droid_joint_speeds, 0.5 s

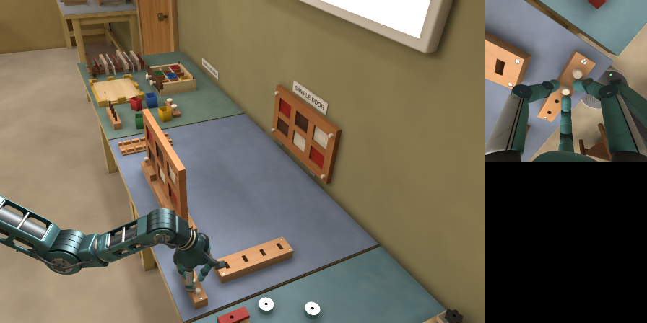R joints 72 45 76 17 -85 156, 284 -533 47, 0 0 -100, -71 70 0, 26, tips 0 -21 153, 18 11 152, -18 11 152. Torso joints 573. Base. Camera -354 -858 939, 78 25 -57, 33 -94 4

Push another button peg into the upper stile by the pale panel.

[0.00, 0.00, -0.01, 0.00, 0.01, 0.00, 0.94, 0.000, 0.016, 0.000, -0.009, -0.005, 0.000, 0.012, -0.007, 0.000, 0.000, 0.000, 0.000, 0.000]
